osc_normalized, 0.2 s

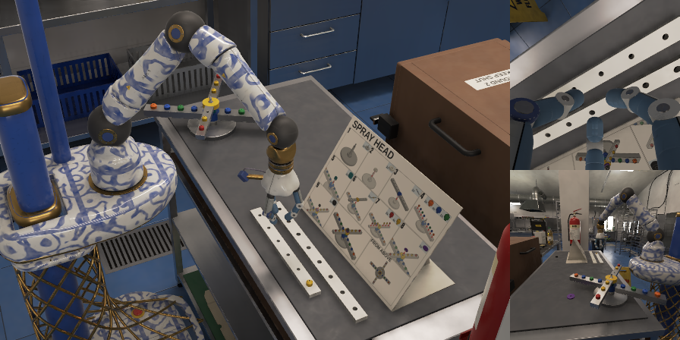R 380 -340 123, -1 1 -100, 88 47 0, 27, tips 0 -21 146, 19 10 146, -19 11 147. Base. Camera -191 -1420 1206, 34 72 -61, 91 -43 0

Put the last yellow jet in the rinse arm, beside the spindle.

[0.000, -0.277, -0.073, 0.000, 0.000, 0.000, 0.62, 0.000, 0.000, 0.000, 0.000, 0.000, 0.000, 0.000, 0.000, 0.000, 0.000, 0.000, 0.000]
